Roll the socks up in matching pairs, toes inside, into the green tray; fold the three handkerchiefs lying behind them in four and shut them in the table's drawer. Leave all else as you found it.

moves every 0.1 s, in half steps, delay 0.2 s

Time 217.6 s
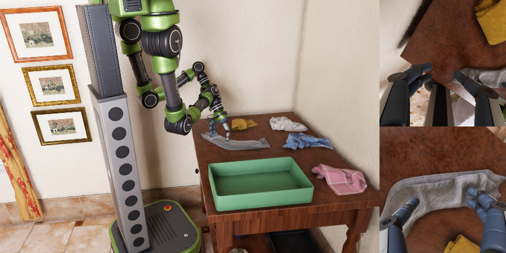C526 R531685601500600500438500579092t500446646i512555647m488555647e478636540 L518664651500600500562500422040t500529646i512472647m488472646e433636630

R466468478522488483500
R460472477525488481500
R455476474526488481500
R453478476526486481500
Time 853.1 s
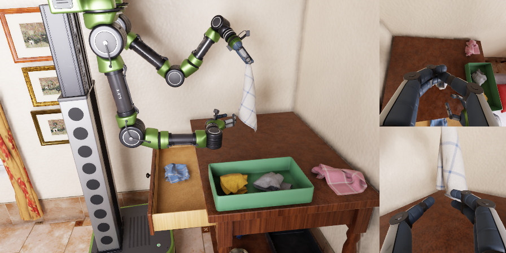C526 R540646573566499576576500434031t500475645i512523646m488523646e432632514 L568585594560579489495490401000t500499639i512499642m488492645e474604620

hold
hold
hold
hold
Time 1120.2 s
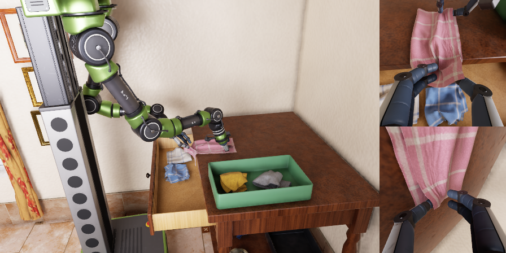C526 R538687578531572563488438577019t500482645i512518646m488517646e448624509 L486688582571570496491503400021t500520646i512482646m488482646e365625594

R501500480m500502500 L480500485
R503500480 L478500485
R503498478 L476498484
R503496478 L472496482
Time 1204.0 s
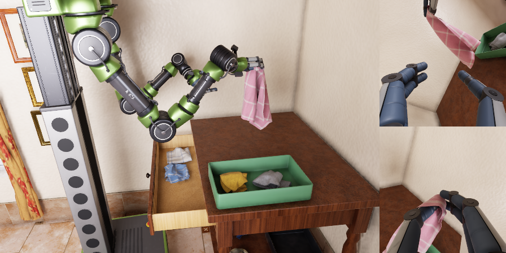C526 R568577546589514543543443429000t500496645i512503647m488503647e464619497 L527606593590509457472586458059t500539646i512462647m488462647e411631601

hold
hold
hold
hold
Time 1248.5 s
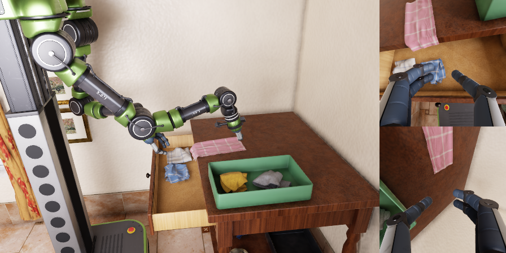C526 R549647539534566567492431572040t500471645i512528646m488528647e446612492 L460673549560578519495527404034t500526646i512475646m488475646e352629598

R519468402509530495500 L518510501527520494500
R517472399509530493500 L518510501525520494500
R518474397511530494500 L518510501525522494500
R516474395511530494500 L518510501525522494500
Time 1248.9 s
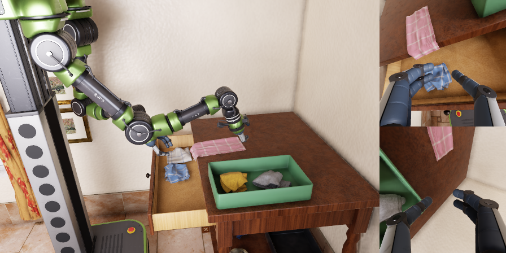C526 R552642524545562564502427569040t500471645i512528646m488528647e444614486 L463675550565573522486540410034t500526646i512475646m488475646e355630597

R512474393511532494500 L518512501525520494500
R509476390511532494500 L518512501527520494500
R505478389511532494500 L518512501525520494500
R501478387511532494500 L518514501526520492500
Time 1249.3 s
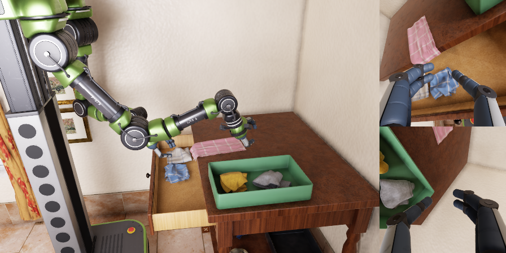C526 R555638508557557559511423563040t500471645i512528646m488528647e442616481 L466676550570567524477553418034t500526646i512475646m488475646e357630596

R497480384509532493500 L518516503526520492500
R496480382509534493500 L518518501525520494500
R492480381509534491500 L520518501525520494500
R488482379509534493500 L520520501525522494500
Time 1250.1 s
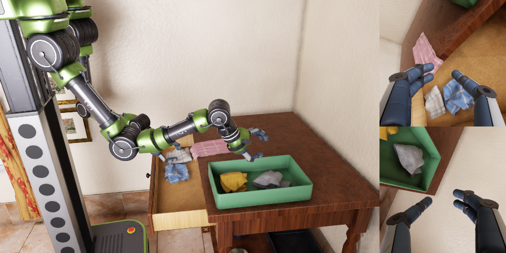C526 R556632471579546541525416548040t500471645i512528646m488528647e435620470 L473682550580555524466574442034t500526646i512475646m488475646e362631593

R465490373509534493500 L520534503525520494500
R461494373509536493500 L520536503525520494500
R457496374509536493500 L520538503525520494500
R451498373511538494500 L520540503525522494500
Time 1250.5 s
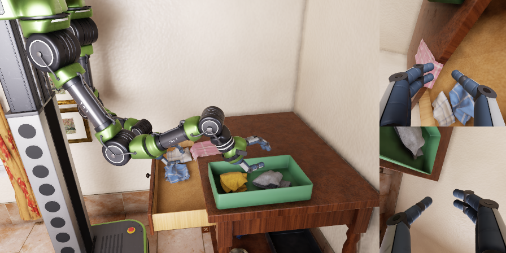C526 R552630451587541528530412538040t500471645i512528646m488528647e431622465 L477686550584549523464583457034t500526646i512475646m488475646e364631592

R447500372511538494500 L522542503525522494500
R444504376511536494500 L519546505523520493500
R443504382509534493500 L519546505521516493500
R444508392509532495500 L517550505519514495500
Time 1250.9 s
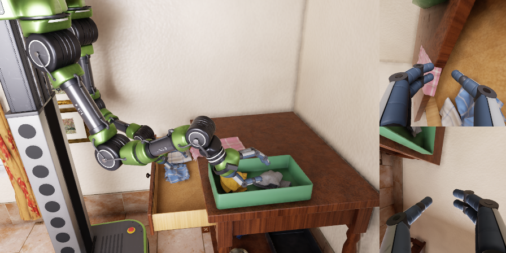C526 R545630431592537513533409526040t500471645i512528646m488528647e426624461 L480692550588543519463589473034t500526646i512475646m488475646e367632590

R444508402507530495500 L517552505517512496500
R448508415507528495500 L516554504514512498500
R453506426507524495500 L514550504510510498500
R457508439507520497500 L510546503509508497500
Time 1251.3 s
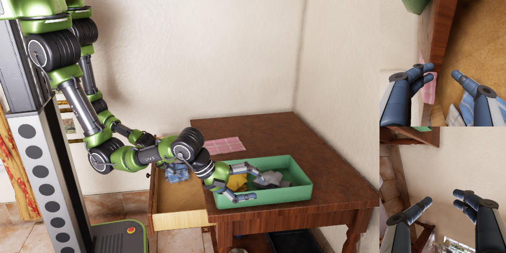C526 R537631413594534498534407516040t500471645i512528646m488528647e421625459 L483700551591538516464592486034t500526646i512475646m488475646e371632588

R463506452504516499500 L508536503507506497500
R475504468502512498500 L504526503
hold
hold
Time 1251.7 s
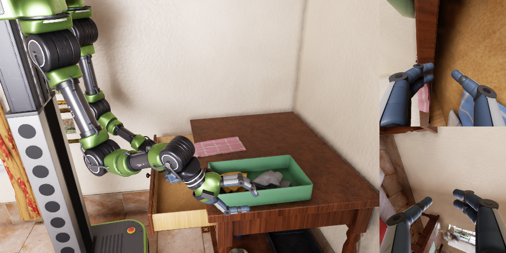C526 R530633402594533489534406509040t500471645i512528646m488528647e417626457 L486707551592536514465593493034t500526646i512475646m488475646e375632585

L498500502
hold
hold
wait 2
R497496504 L499498504
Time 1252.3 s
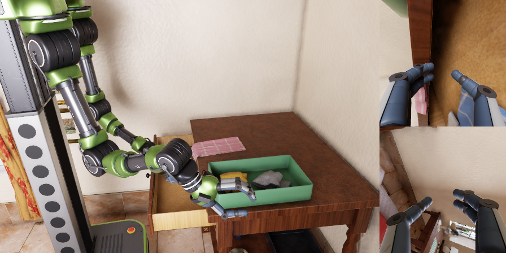C526 R529633400594532486534406507040t500471645i512528646m488528647e416626457 L486709551592536514465593494034t500526646i512475646m488475646e376632585

hold
hold
R497496504
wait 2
R492496513500496500500t500491500i500509500m500509500 L496496501t500501500i500499500m500499500
R484496524500492502500t500483500i500517500m500517500 L494494501t500502500i500498500m500498500
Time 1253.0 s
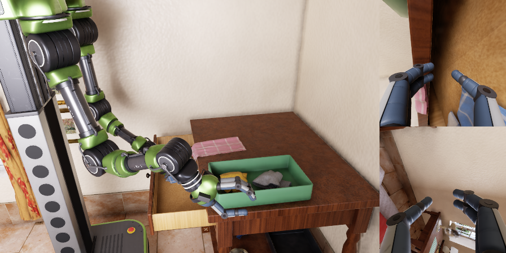C526 R529633400594532486534406507040t500471645i512528646m488528647e416626458 L486709552592536514465593494034t500526646i512475646m488475646e375632585

R476496535500488502500t500482500i500519500m500519500 L490490500
R471496544497484504500 L488486500t500503500i500497500m500497500
R468494554497480504500t500494500 L486484500
R464494561497476504500 L484482502t500504500i500496500m500496500
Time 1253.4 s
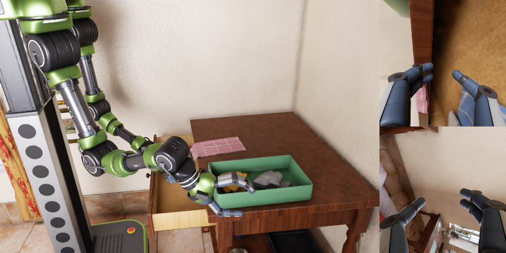C526 R527633403594533490534406509072t500455645i512544647m488544647e415627459 L485708552592536514465593494037t500528646i512473646m488474646e375632585

R461496571499474504500 L484480502502500500500
R458498579499472504500 L483480504t500504500i500496500m500496500
R452500588499470504500 L485478504
R449502593497466506500 L487480506500500500500t500504500i500496500m500496500
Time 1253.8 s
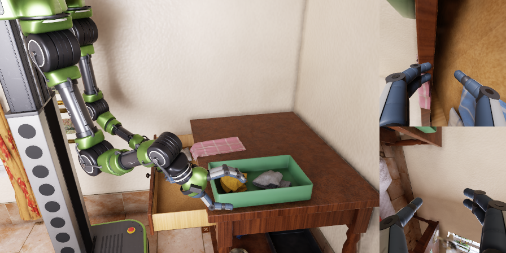C526 R521633413594535500535407514080t500451646i512548646m488548647e411628462 L483706552592536514465593495045t500531646i512470646m488470647e372632587

R446504599497464506500 L489482506
R444506603497460506500 L491482507t500503500i500496500m500496500
R444508605499460504500 L495482509t500502500
R446508603499460504500 L496482514t500503500i500497500m500496500
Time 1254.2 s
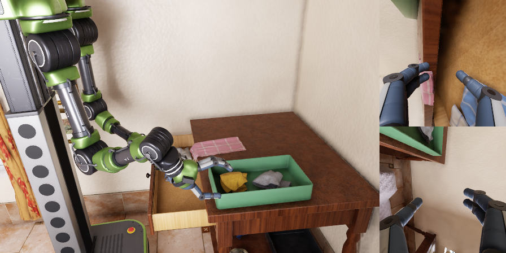C526 R514633428591538516534408521080t500451646i512548646m488548647e405630466 L481703552592536514464593495052t500535646i512466646m488466647e370632588

R448510599499462504500 L497482518
R449510595499462504500 L499482520t500504500i500497500m500497500
R452512592499464504500 L501482522
R454514588499464504500 L502484525t500504500i500496500m500497500
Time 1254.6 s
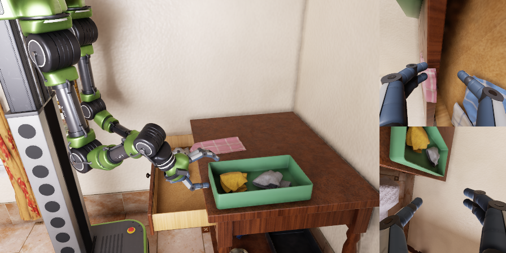C526 R506635444585540534531409529080t500451646i512548646m488548647e398631472 L481700554592536514464593495058t500538646i512463646m488463646e368632589

R457514580499466504500 L502484527
R462514577500468502500 L502486529t500503500i500496500m500496500
R465516570498470502500 L504486529
R470518566498472502500 L504488529t500503500i500497500m500496500
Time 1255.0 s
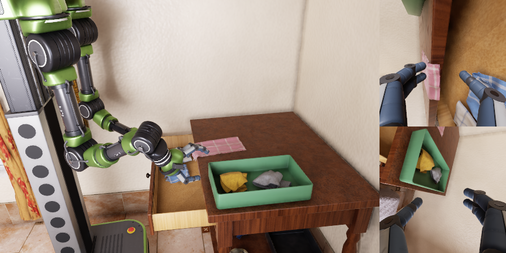C526 R499637457576542549527410535080t500451646i512548646m488548647e393632475 L481698558592536514464593495065t500542646i512460646m488460646e365632590

R475522569498470502500 L506490529
R479530574499470504500 L506492529t500503500i500497500m500497500
R483540586499468504500 L506496527
R483548597501466504500 L506500525t500503500i500497500m500497500
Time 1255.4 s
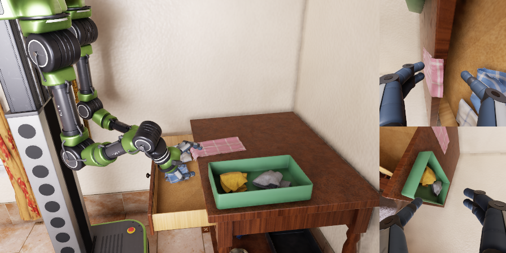C526 R494640468567544560523411539080t500451646i512548646m488548647e389632477 L482696562592536514464593495071t500545646i512457646m488456646e364631591

R480558606501464506500 L506500525m500498500
R477566614501462506500 L508502526t500503500i500497500m500497500
R472574617501460506500 L510502526m500498500
R468580618503460507500 L512502526t500502500i500497500m500498500
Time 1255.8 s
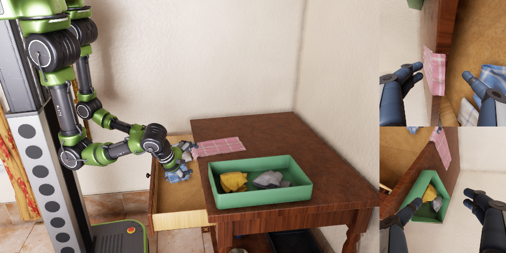C526 R492648483554545571518411543080t500451646i512548646m488548647e387632478 L484696566592536514464593495076t500548646i512454646m488454647e363631590

R460584615503462509500 L512502524i500498500
R456586613503464509500 L514502526t500502500i500498500m500498500
R452586602501468508500 L516502527
R452586592501470508500 L516502527t500502500i500498500m500497500
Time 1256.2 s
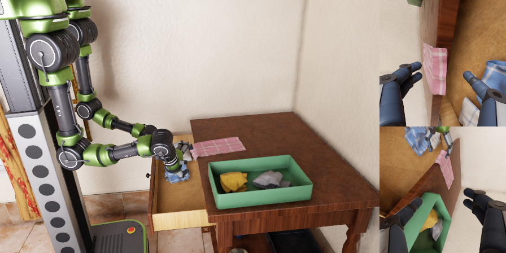C526 R487661502536546581512411545080t500451646i512548646m488548647e384632478 L486697570592536514464593495081t500549646i512451646m488452647e363631590

R452584576501476508500 L518502525m500498500
R456580562501480508500 L519502523t500502500i500497500m500498500
R463576545501486508500 L521502521i500498500m500498500
R471570534499490506500 L521502521t500503500i500498500m500498500
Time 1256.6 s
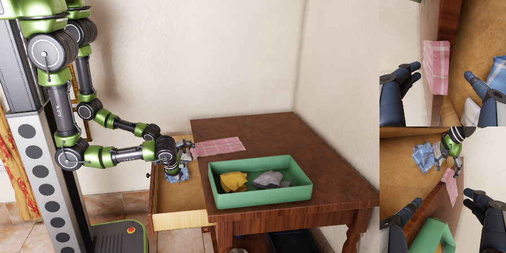C526 R479674516521547586509412546080t500451646i512548646m488548647e383632477 L488697574592536514464593495085t500551646i512450646m488450647e364632589

R476566525499492504500 L521502519t500502500m500498500
R483564522499494504500 L522500517t500502500i500498500m500498500
R485562518 L522502514m500498500
R489560519500496502500 L521502511
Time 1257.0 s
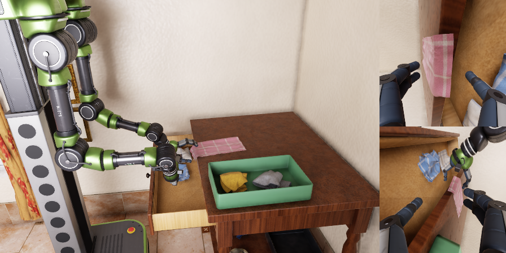C526 R474685522514547587509412546080t500451646i512548646m488548647e383632477 L492698577592536514464593495089t500554646i512448646m488448647e367632587

R494556515 L521502507
R498554516 L523502506t500501500i500499500m500499500
R502552514500498500500 L524502504
R506552513 L523504506i500499500
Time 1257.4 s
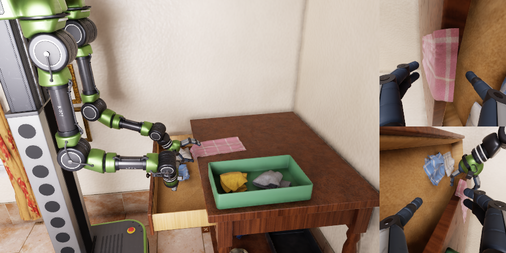C526 R473695525512547587509412546080t500451646i512548646m488548647e384632477 L495698579592536514464593495091t500554646i512447646m488446647e370632587

R510548512 L525506506
R513546510500502498500 L525508506t500501500i500499500m500499500
R513540508 L526510504
R515536506498504498500 L526510504
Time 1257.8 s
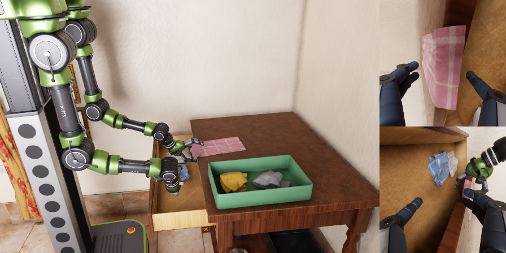C526 R474703527511547588509412546080t500451646i512548646m488548647e388632477 L500699580592536514464593495092t500555646i512446647m488446647e374632586

R516530504 L524510504
R516528504498504498500 L522510503i500499500
R516524502 L520510503
R514522502500504498500 L518510503
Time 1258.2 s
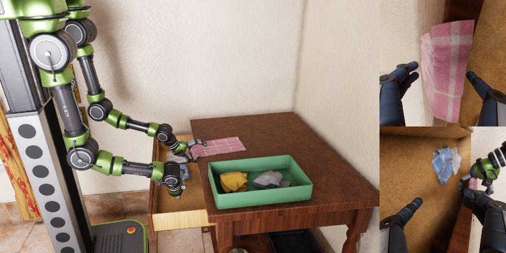C526 R477709528513547587509412546080t500451646i512548646m488548647e392632477 L504701581592536514464593495093t500556646i512446647m488445647e379632585

R512516500500504498500 L516508504
R510512500 L512504502
R506508499 L506504501
L502500500
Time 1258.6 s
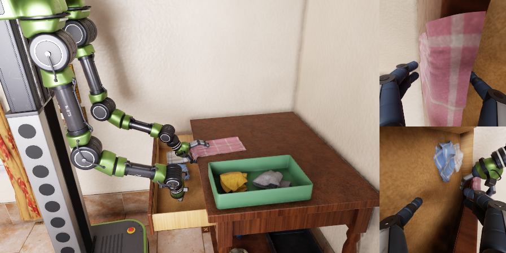C526 R479712528515547587509412546080t500451646i512548646m488548647e395632478 L507703581592536514464593495093t500556646i512445647m488445647e383632585

hold
hold
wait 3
R500500500
hold
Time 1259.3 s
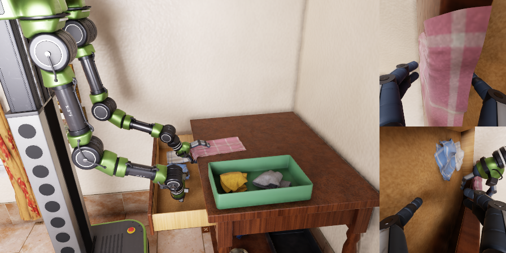C526 R480713528516547587509412546080t500451646i512548646m488548647e397632478 L507703581592536514464593495093t500556646i512445647m488445647e384631585

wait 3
L500502500
L500506500
L500508500
L498508500
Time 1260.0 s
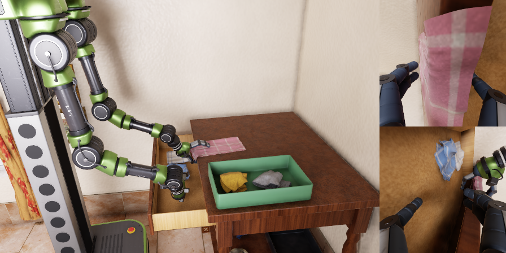C526 R480713528516547587509412546080t500451646i512548646m488548647e397632478 L507703581592536514464593495093t500556646i512445647m488445647e384631585

L498506500
hold
L498504500
L498504500
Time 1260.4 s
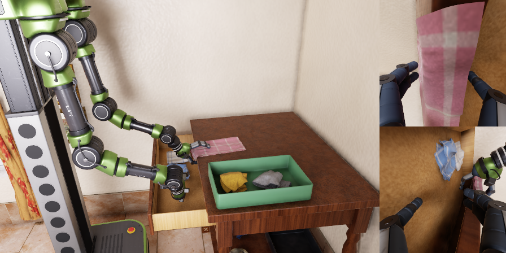C526 R480713528516547587509412546080t500451646i512548646m488548647e397632478 L508704581592536514464593495093t500556646i512445647m488445647e385631585

L498504502
L498504502
hold
L498504500
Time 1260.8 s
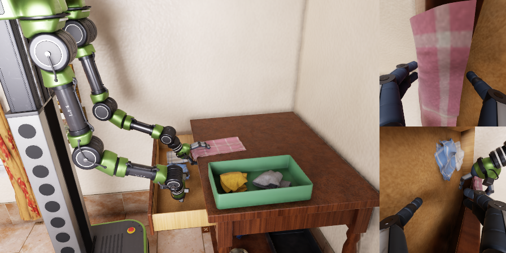C526 R480713528516547587509412546080t500451646i512548646m488548647e397632478 L507705581592536514464593495093t500556646i512445647m488445647e385631585

hold
L498504500
L498504500
L498504500
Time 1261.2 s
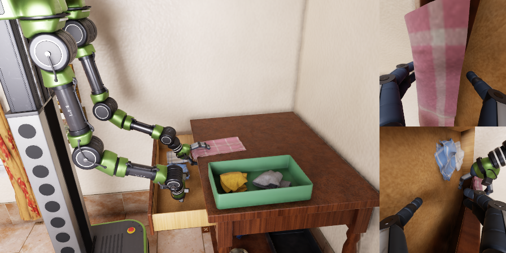C526 R480713528516547587509412546080t500451646i512548646m488548647e397632478 L507706581592536514464593495094t500556646i512445647m488445647e385631585

L498504500
L498504500
hold
hold
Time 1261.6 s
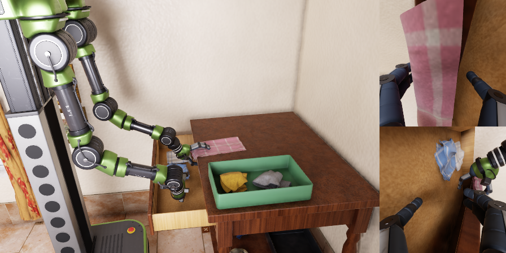C526 R480713528516547587509412546080t500451646i512548646m488548647e397632478 L507706581592536514465593495095t500556646i512444646m488444647e386631584

L500498500i500503500m500503500
Li500503501
hold
Li500503501m500503501
Lm500504501
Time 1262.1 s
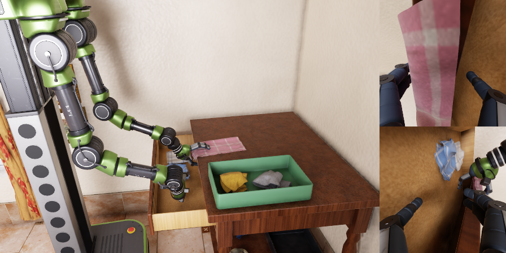C526 R480713528516547587509412546080t500451646i512548646m488548647e397632478 L507707581592536514465593495096t500556646i512443646m488443646e386631584

Li500504501
Li500504500
L496500499
L494500499
L490502498
L486502498
L484502500m500504500
